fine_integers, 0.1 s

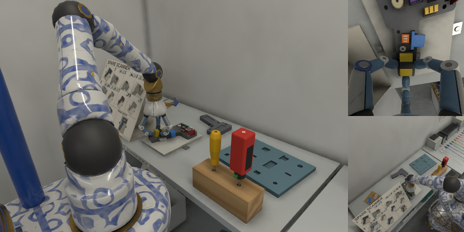R 409 293 836, -1 0 -100, -69 -73 0, 36, tips 0 -27 133, 22 13 133, -22 13 132. Base. Camera -70 -424 1303, 57 71 -42, 77 -64 -5
40913,29298,83634,-29168,11636,139,3606,0,-2650,13267,2238,1328,13262,-2220,1267,13226,0,0,0

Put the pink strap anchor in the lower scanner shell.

40917,29314,83807,-29168,11634,138,3676,0,-2656,13290,2212,1338,13251,-2287,1287,13273,2,0,0
